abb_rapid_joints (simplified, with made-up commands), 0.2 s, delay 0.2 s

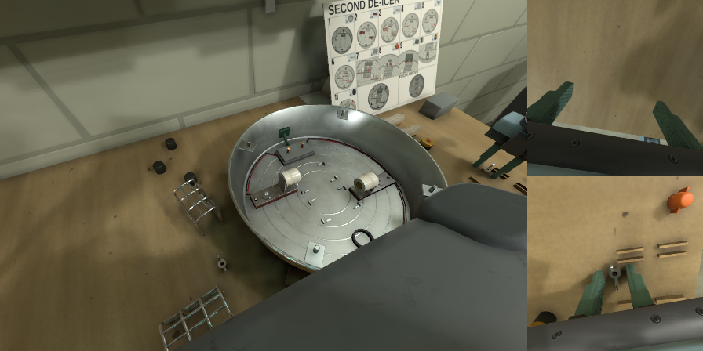R joints 127 113 -99 101 -94 88 -107, 262 -667 14, 1 -1 -100, -100 -8 -1, 30. L joints 42 100 3 128 109 -96 38, 342 412 149, 0 -1 -100, 0 -100 1, 110. Torso joints 377. Base. Head -26 52. Camera 193 -33 412, 56 -27 -78, -43 -90 0
T_ROB_R: MoveAbsJ [126.7,113.4,-98.5,100.7,-93.6,88.1,-107.2], v10, fine, tool0;
T_ROB_R: g_MoveTo 30.3;
T_ROB_L: MoveAbsJ [42.1,100.4,3.1,127.9,108.5,-95.8,38.1], v10, fine, tool0;
T_ROB_L: g_MoveTo 110.0;
Set_torso [377.1];
Set_base [0.0,0.0,0.0];
Set_head [-25.7,51.7];

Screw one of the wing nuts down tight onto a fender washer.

T_ROB_R: MoveAbsJ [126.7,113.4,-98.5,100.5,-93.3,88.1,-107.4], v10, fine, tool0;
T_ROB_R: g_MoveTo 0.3;
Set_base [-0.1,-0.1,0.0];
Set_head [-25.6,51.7];
